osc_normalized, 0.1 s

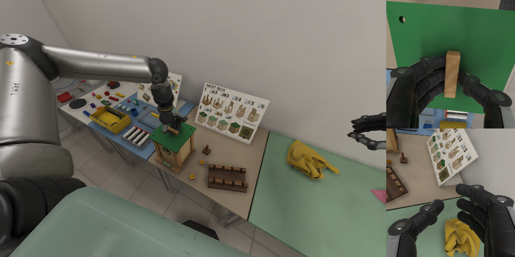R 562 -380 410, 52 62 -58, 85 -39 35, 17, tips 0 -18 145, 23 16 146, 0 16 146, -23 16 146. L 502 270 233, 7 -2 -100, -97 21 -7, 12, tips 0 17 145, 23 -13 146, 0 -13 147, -23 -13 146. Base. Head 20 48. Camera 129 25 729, 62 22 -75, 34 -94 0

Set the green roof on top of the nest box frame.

[0.000, 0.000, 0.000, 0.000, 0.000, 0.000, 0.73, 0.000, 0.000, 0.000, 0.000, 0.000, 0.000, 0.000, 0.000, 0.000, 0.000, 0.000, 0.000, -0.001, 0.000, -0.019, 0.000, 0.000, 0.000, 1.00, 0.000, 0.000, 0.000, 0.000, 0.000, 0.000, 0.000, 0.000, 0.000, 0.000, 0.000, 0.000, 0.000, 0.000, 0.000, 0.000, 0.000]
